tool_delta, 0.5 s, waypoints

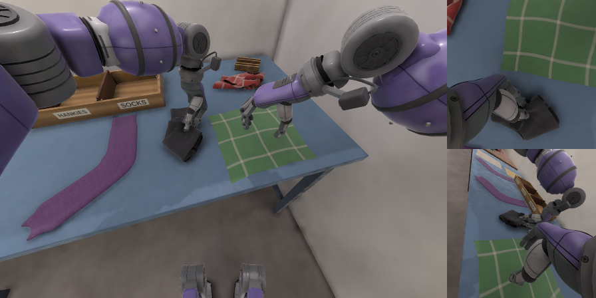R 97 272 261, 0 100 0, -90 0 43, 62, tips 15 9 124, 21 86 125, 4 86 125, -13 86 121. L -106 335 325, -36 60 -72, -27 -80 -53, 2, tips 15 -34 126, 22 -51 126, 4 -51 126, -13 -47 121. Base. Head 0 54. Camera 374, 0 81 59, 100 0 0

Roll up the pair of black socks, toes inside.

R500500500500500500499t500500500i499500500m500500500r500501500 L489515521510504496498t502475491i497514494m500507497r500500500 B500500500 E500500
